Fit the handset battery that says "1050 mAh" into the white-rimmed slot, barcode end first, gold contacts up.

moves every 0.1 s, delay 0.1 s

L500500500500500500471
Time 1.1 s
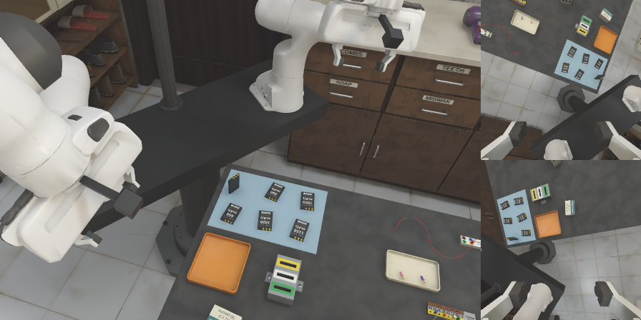C547 R455619333534594507456523413080e343585402 L561612421486593467402482492080e564565558

L497503500500499499500
L491507499499497498500
L480514497498494496500
L469522496497491494500
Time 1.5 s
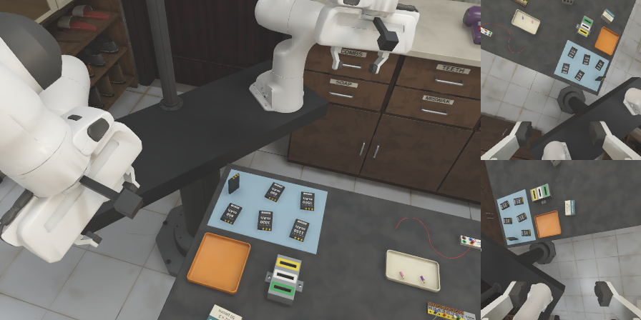C547 R455619333534594507455523413080e343585402 L559614421489593465402484488057e563565558

L462527496496490493500
L461528496495489492500
L462528496494489492500
L461529495494490493500
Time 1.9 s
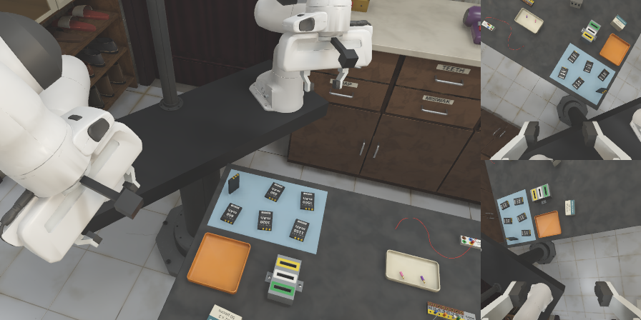C547 R455619333534594507456523413080e343585402 L542625418506591460404494472051e556562556

L461528495494490493500
L461528495493490493500
L461528496492490494500
L462528496492490494500
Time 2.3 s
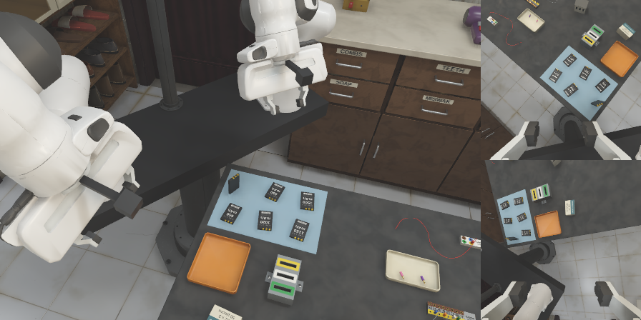C547 R455619333534594507456523413080e343585402 L525638416523585454410501457051e545560548

L461527495492490494500
L461528495492491494500
L463528495491491494500
L463529495491491494500
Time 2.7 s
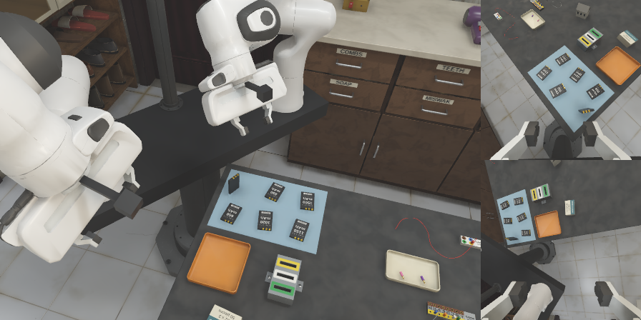C547 R455619333534594507455523413080e343585402 L508651414539577449418503443051e536559536

L466532494490491495500
L469534492490492495500
L478532492492494495500
L489528492494496497500
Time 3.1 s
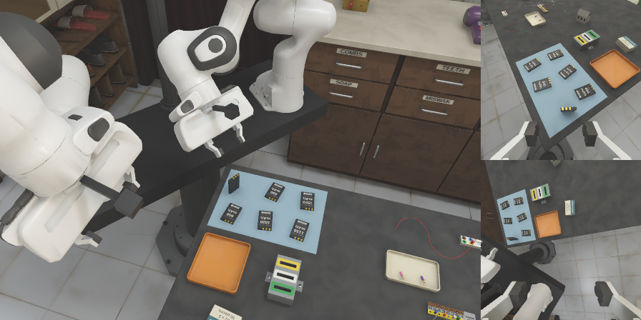C547 R455619333534594507456523413080e343585402 L494665410552566445427501432051e530562516

L498522494
L502514496499500499500
L503508497
L502505499
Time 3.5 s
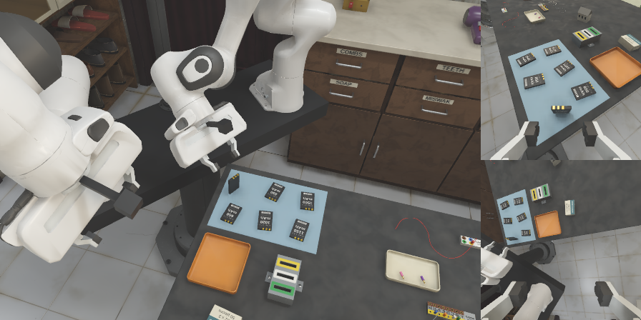C547 R455619333534594507455523413080e343585402 L492673408555562444429500430051e527566505

L501503500
L500502500
L500502500
hold
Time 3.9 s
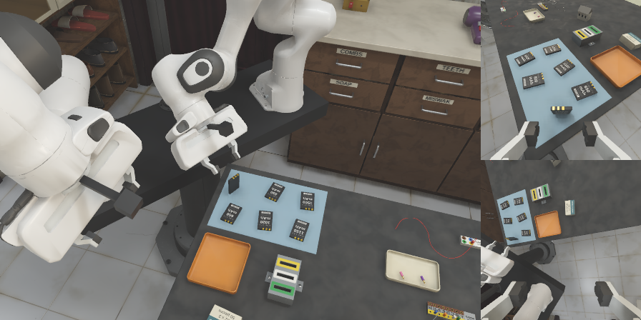C547 R455619333534594507456523413080e343585402 L493674408555562444428500430051e527567504

hold
hold
L504508496
L507515492500499500500
L511520488
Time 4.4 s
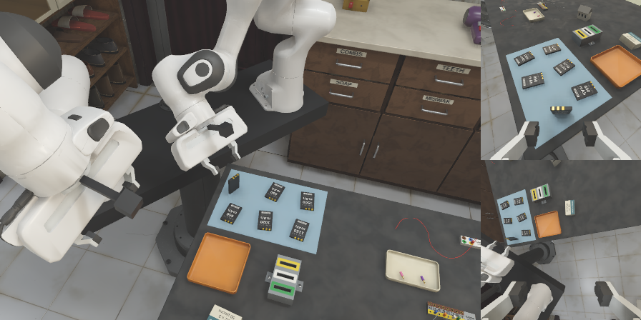C547 R455619333534594507456523413080e343585402 L493676407555562444428500430051e527567503

L511518488
L509514491
L505508495500500500500
L502503498
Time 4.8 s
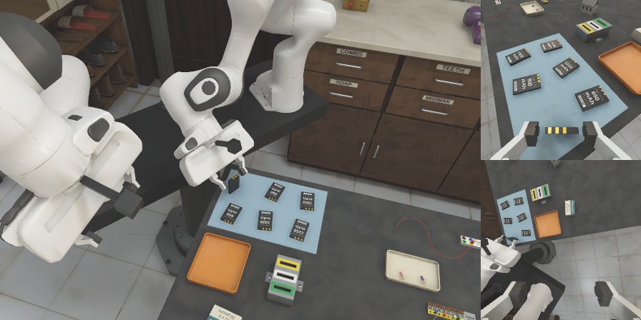C547 R455619333534594507455523413080e343585402 L498684402556562444429500429051e527571495

hold
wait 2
L500500500500500500460
L500500500500500500460
L500500500500500500460
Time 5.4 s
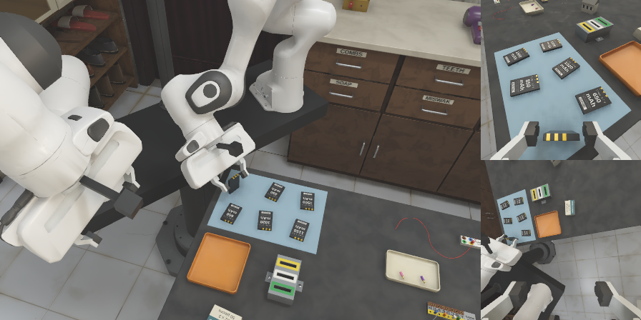C547 R455619333534594507456523413080e343585402 L498684402556562444429500429051e527571495

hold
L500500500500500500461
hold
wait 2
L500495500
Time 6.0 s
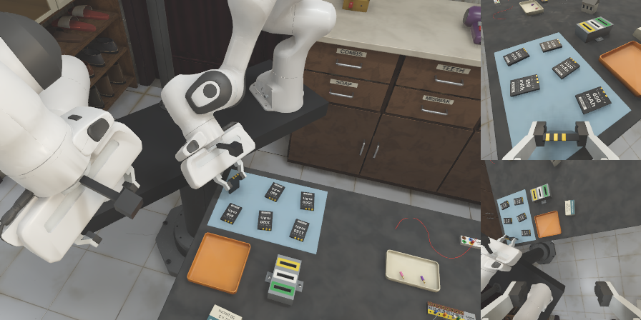C547 R455619333534594507456523413080e343585402 L498684402556562444429500429034e527571495

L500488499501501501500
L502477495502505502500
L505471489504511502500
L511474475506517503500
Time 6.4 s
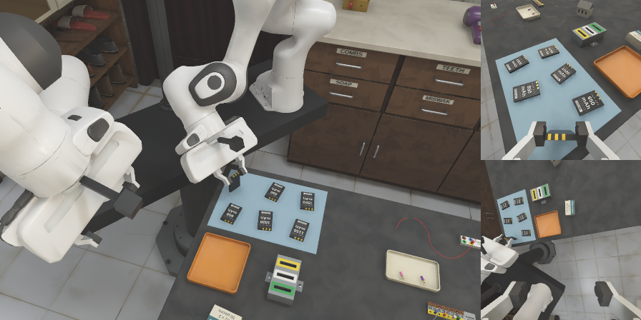C547 R455619333534594507456523413080e343585402 L499677400551564443425501434034e529569499

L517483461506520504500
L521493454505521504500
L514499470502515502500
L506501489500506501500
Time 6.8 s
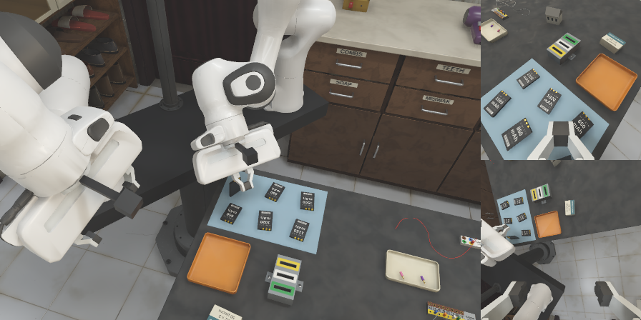C547 R455619333534594507455523413080e343585402 L506671385531570436409502458000e535568499

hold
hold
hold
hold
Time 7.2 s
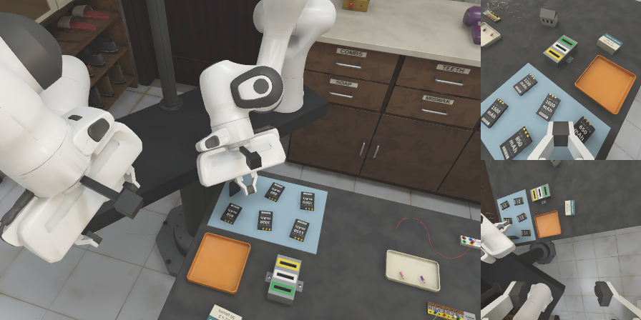C547 R455619333534594507456523413080e343585402 L507671384529570435408501460000e536568498

L500500500
L500500501500500500540
L497501505500498500540
L493502512499495499540
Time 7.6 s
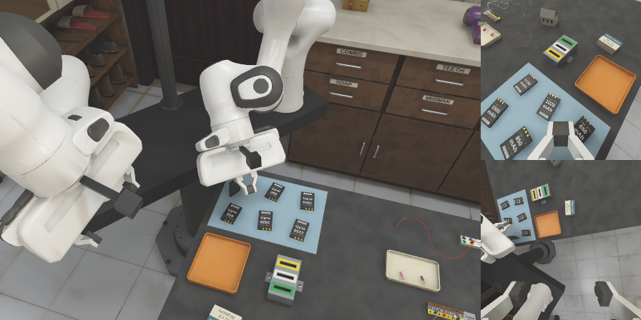C547 R455619333534594507455523413080e343585402 L507671384529570435408501460000e536568498

L487502522497490498540
L483503529496487498530
L481504533496486498500
L482504531496487497500
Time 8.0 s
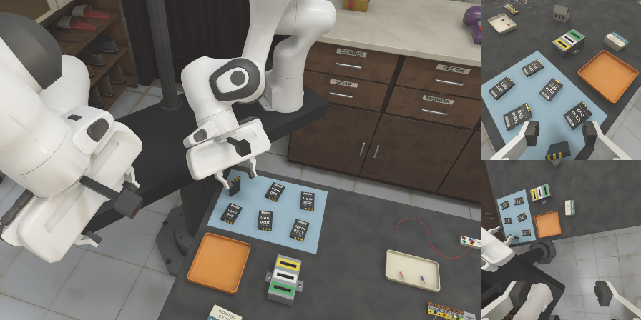C547 R455619333534594507456523413080e343585402 L500672394540567438416501446051e533567501

L485503526496489497500
L488502521497491498500
L492502514
L495502507499499499500
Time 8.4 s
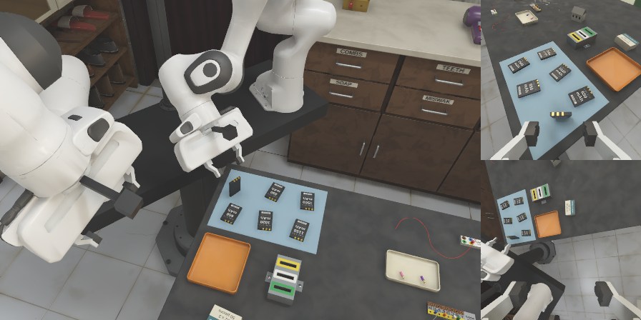C547 R455619333534594507456523413080e343585402 L494674405551562441425500434051e528566504

L499503502
L499504501
L499503500501500500500
L500502500
